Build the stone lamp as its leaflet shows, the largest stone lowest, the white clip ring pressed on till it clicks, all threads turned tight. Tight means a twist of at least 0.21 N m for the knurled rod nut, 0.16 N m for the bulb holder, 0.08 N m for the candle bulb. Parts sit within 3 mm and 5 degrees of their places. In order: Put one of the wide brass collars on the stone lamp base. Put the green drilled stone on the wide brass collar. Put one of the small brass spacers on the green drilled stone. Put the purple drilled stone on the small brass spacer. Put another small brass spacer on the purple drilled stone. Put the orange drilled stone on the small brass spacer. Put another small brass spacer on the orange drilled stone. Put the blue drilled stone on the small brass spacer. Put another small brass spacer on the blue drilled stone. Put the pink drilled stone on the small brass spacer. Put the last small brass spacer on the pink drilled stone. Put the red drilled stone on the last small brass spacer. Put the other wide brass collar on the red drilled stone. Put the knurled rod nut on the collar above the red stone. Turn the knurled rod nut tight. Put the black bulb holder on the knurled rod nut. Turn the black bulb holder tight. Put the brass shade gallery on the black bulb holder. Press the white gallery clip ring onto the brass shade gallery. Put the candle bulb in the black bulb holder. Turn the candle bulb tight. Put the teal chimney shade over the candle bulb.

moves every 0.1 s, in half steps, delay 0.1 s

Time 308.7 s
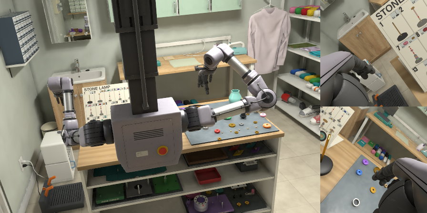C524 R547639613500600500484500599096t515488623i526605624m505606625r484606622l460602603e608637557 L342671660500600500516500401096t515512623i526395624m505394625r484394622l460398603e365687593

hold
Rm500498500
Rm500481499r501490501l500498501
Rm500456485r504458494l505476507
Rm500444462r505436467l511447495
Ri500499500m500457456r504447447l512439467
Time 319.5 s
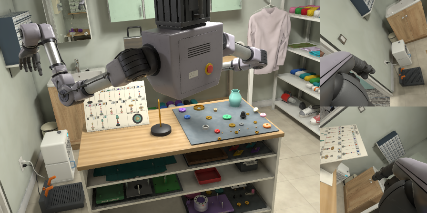C524 R530658702477589539414463535072t515488623i526605625m505544574r489540566l473537560e620607622 L341590590500600500562500421096t515512623i526395624m505394625r484394622l460398603e393606543

R561614465426552508500
R544596462439544511500
R532580461448538511500
R524562462458530509500
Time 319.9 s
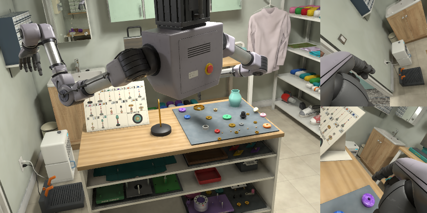C524 R541682692477597497436487576072t515488623i526605625m505544574r489540566l473537560e619614617 L341590590500600500562500421096t515512623i526395624m505394625r484394622l460398603e393606543

R516546468466522507500
R510532478476516505500
R505518487486510502500
R504508494
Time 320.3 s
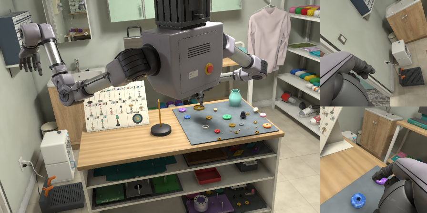C524 R544691685470593479450503586072t515488623i526605625m505544574r489540566l473537560e618618613 L341590590500600500562500421096t515512623i526395624m505394625r484394622l460398603e393606543

R502502499
hold
hold
R515512504t500501500i500499500
R534528506t500504501i500496501
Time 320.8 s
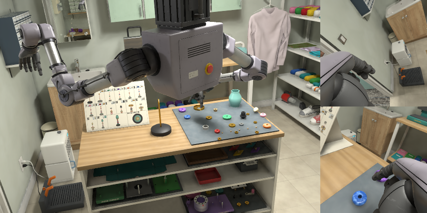C524 R544692685470593478450504587072t515488623i526605625m505544574r489540566l473537560e618619613 L341590590500600500562500421096t515512623i526395624m505394625r484394622l460398603e393606543

R557546509t500507501i499493501
R574558512t500510501i499490501
R581564513t500511500i499489500
R578562512t500511497i499489496
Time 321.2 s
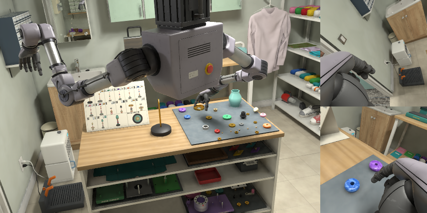C524 R555701687469593478450504587061t515495624i525597626m505544574r489540566l473537560e618618613 L341590590500600500562500421096t515512623i526395624m505394625r484394622l460398603e393606543

R558546510t500511492i499490492
R539530508t500511488i499490488
R519514502t500506491i500496493
Rt500504493i500496493
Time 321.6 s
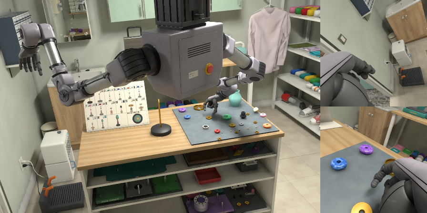C524 R568711689469593478450504587038t515510617i524582618m505544574r489540566l473537560e616620614 L341590590500600500562500421096t515512623i526395624m505394625r484394622l460398603e393606543

Rt500501500i500498499
Rt500509499i499490497m500500498r500500498l500500498
R500502500t500501498i500500499m500499500r500500499l500500499
R494514496t500506498i500495498m500500499r500500498l500500499
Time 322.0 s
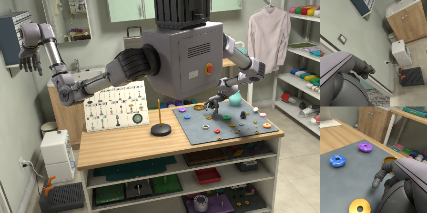C524 R569711689470593478450504587031t516515613i524577613m505544574r489540566l473538560e616621614 L341590590500600500562500421096t515512623i526395624m505394625r484394622l460398603e393606543

R487526491t501509497i500492497m500500497r500500497l500500498
R483534488500498500500t500498500i500501500m500500501r500500501l500500501
R489536490t500495499i501505500
R493534494i501508500
